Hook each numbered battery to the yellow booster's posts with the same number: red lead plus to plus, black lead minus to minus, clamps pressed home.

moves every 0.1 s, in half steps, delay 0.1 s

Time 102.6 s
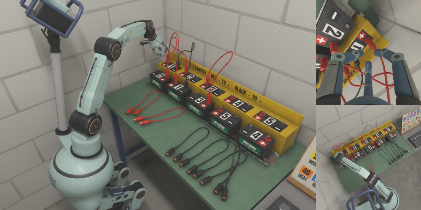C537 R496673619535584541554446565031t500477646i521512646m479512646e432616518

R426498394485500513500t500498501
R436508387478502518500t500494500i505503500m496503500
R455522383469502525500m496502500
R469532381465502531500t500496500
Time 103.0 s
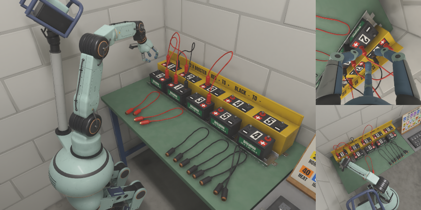C537 R480676592522594525561467572042t500471646i525514646m475514646e425607502

R481536380463502531500
R494538377465502529500
R506538376469502527500
R518536375472502523500
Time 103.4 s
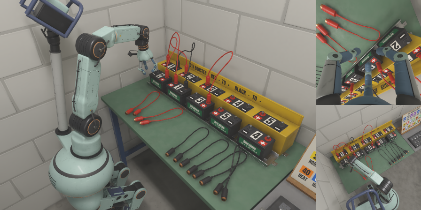C537 R479683567504600505566494575043t500470647i526515646m475514646e424606496

R530536378476502520500
R538536377478502518500
R542534379480502516500
R546536380480502516500
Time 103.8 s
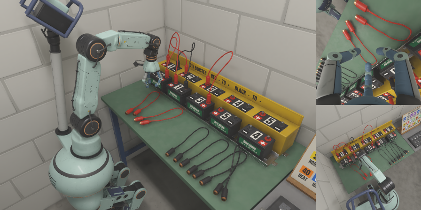C537 R485690540490599490566514573043t500470647i526515646m475514646e426606494

R550536380481502514500
R553536383483502514500
R551538382483500514500
R554542381483500512500
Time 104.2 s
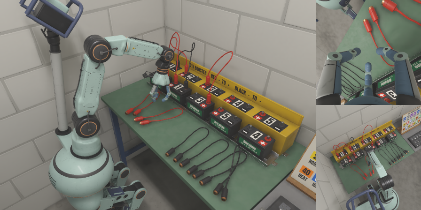C537 R495698514479595478565531570043t500470647i526515646m475514646e434609495

R552544380483502512500
R549544384483502514500
R547546386483500514500
R543550390483500512500
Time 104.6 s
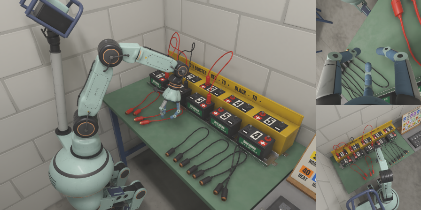C537 R505707488468589468561545565043t500470647i526515646m475514646e447615494

R538552395483500512500
R535552403485500513500
R527542426489500509500
R519530450491500505500
